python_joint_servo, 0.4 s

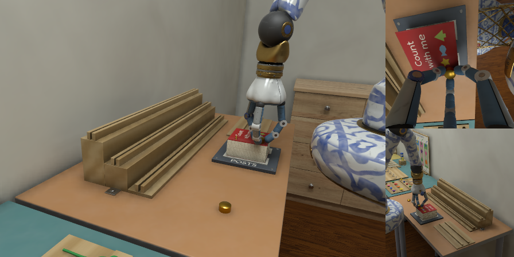R joints 38 24 51 141 -43 29 -92, 347 42 76, 1 -1 -100, -78 63 -1, 20, tips 0 -18 146, 16 9 146, -14 9 146. Torso joints 498. Base. Camera 277 701 301, 34 -89 -31, -93 -37 5
arm.servo_j([0.663, 0.427, 0.893, 2.462, -0.743, 0.510, -1.607])
arm.gripper.move(0.020)
arm.move_thumb(0.000, -0.018, 0.146)
arm.move_index(0.016, 0.009, 0.146)
arm.move_middle(-0.014, 0.009, 0.146)
torso.move(0.498)
base.move(0.000, 0.000, 0.000)

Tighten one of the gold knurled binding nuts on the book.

arm.servo_j([0.470, 0.350, 0.671, 2.465, -0.541, 0.443, -0.923])
arm.gripper.move(0.005)
arm.move_thumb(0.000, -0.014, 0.144)
arm.move_index(0.010, 0.006, 0.144)
arm.move_middle(-0.010, 0.005, 0.144)
